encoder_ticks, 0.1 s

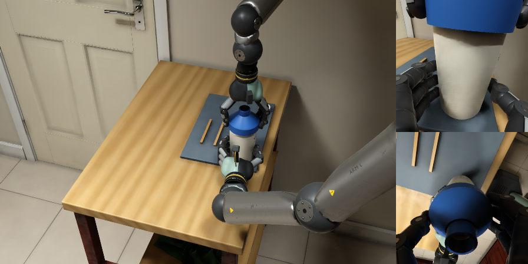R joints 85 30 -109 100 -69 -6 -46, 485 -138 151, -2 1 -100, -91 -42 1, 84, tips 0 -52 144, 23 43 146, 0 49 146, -23 43 146. L joints 26 6 -44 41 -52 33 80, 487 -126 55, 14 -99 -9, -99 -14 1, 68, tips 0 45 145, 23 -41 147, 0 -40 146, -23 -39 146. Torso joints 903. Base. Camera 280 896 1019, 24 -72 -66, -95 -31 -1
3021,2390,809,3184,1257,1975,1528,84,0,-52,144,23,43,146,0,49,146,-23,43,146,2342,2119,1546,2512,1461,2427,2960,68,0,45,145,23,-41,147,0,-40,146,-23,-39,146,903,0,0,2048

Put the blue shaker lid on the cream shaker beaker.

2985,2397,853,3176,1229,1953,1821,69,0,-35,144,23,32,146,0,43,147,-23,32,146,2340,2119,1548,2514,1462,2426,2961,53,0,19,141,23,-26,145,0,-26,144,-23,-25,144,903,0,0,2048
